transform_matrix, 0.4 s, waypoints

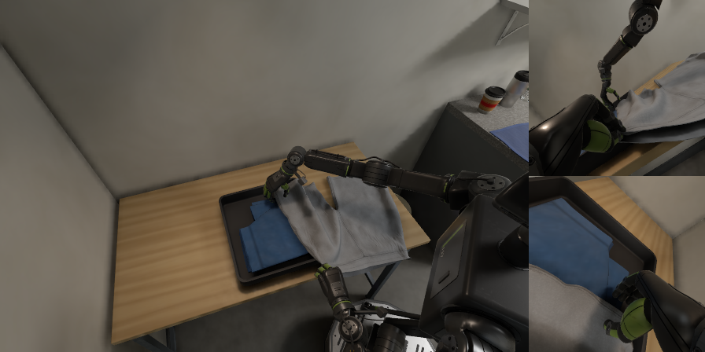R 661 -169 67, -8 -9 -99, 67 73 -12, 41, tips 15 19 124, 21 75 125, 4 76 125, -12 76 121, -28 78 109. L 350 42 85, 42 -46 -78, -54 57 -62, 0, tips 12 -43 123, 21 -49 125, 4 -52 127, -12 -47 122, -27 -49 109. Base. Camera 305 466 1029, 37 -55 -75, -86 -52 -4
right matrix: -0.738 0.670 -0.085 0.661 0.675 0.733 -0.089 -0.169 0.003 -0.123 -0.992 0.067; gripper: 0.041; thumb: 0.015 0.019 0.124; index: 0.021 0.075 0.125; middle: 0.004 0.076 0.125; ring: -0.012 0.076 0.121; little: -0.028 0.078 0.109
left matrix: -0.730 -0.540 0.418 0.350 -0.683 0.565 -0.463 0.042 0.014 -0.623 -0.782 0.085; gripper: 0.000; thumb: 0.012 -0.043 0.123; index: 0.021 -0.049 0.125; middle: 0.004 -0.052 0.127; ring: -0.012 -0.047 0.122; little: -0.027 -0.049 0.109
base: 0.000 0.000 0.000

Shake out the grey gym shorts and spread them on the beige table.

right matrix: -0.737 0.671 -0.083 0.661 0.676 0.732 -0.088 -0.168 0.002 -0.121 -0.993 0.052; gripper: 0.042; thumb: 0.015 0.018 0.124
left matrix: -0.730 -0.541 0.418 0.350 -0.683 0.566 -0.461 0.042 0.013 -0.622 -0.783 0.085; thumb: 0.022 -0.084 0.096; index: 0.018 -0.024 0.110; middle: 0.005 -0.034 0.117; ring: -0.012 -0.048 0.122
